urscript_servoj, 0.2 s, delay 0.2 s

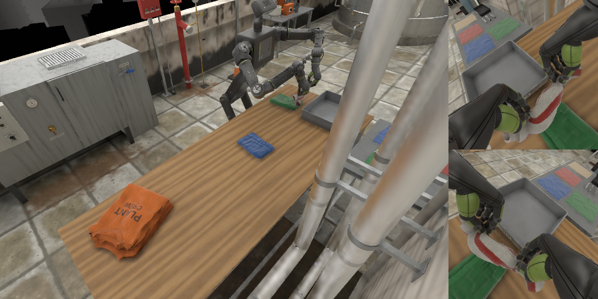R joints 52 23 -43 102 55 -101 45, 465 -62 185, -39 15 -91, 90 26 -34, 1, tips 18 42 123, 23 58 126, 5 57 126, -13 50 122, -28 52 109. L joints 90 37 -94 104 82 -65 60, 461 63 188, -38 -15 -91, -91 26 33, 0, tips 17 -43 123, 24 -57 126, 4 -57 126, -12 -51 122, -28 -52 109. Torso joints 462. Base. Camera 1132 -1570 1113, -50 53 -68, 74 67 -4
servoj([0.9126, 0.3986, -0.7436, 1.7809, 0.9580, -1.7605, 0.7794]) # right
rq_move(252) # right
set_thumb([0.018, 0.042, 0.123]) # right
set_index([0.023, 0.058, 0.126]) # right
set_middle([0.005, 0.057, 0.126]) # right
set_ring([-0.013, 0.050, 0.122]) # right
set_little([-0.028, 0.052, 0.109]) # right
servoj([1.5751, 0.6475, -1.6487, 1.8092, 1.4310, -1.1371, 1.0396]) # left
rq_move(255) # left
set_thumb([0.017, -0.043, 0.123]) # left
set_index([0.024, -0.057, 0.126]) # left
set_middle([0.004, -0.057, 0.126]) # left
set_ring([-0.012, -0.051, 0.122]) # left
set_little([-0.028, -0.052, 0.109]) # left
set_torso([0.462])
set_base([0.000, 0.000, 0.0000])

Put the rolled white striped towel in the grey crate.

servoj([0.9234, 0.3805, -0.7516, 1.7557, 0.9500, -1.7554, 0.7761]) # right
rq_move(255) # right
set_thumb([0.019, 0.069, 0.110]) # right
set_index([0.020, 0.039, 0.118]) # right
set_middle([0.005, 0.047, 0.121]) # right
set_ring([-0.013, 0.050, 0.121]) # right
servoj([1.5719, 0.6562, -1.6459, 1.7943, 1.4395, -1.1352, 1.0135]) # left
set_thumb([0.019, -0.068, 0.110]) # left
set_index([0.020, -0.040, 0.118]) # left
set_middle([0.005, -0.047, 0.121]) # left
set_ring([-0.012, -0.050, 0.122]) # left
set_base([0.000, 0.000, 0.0002])
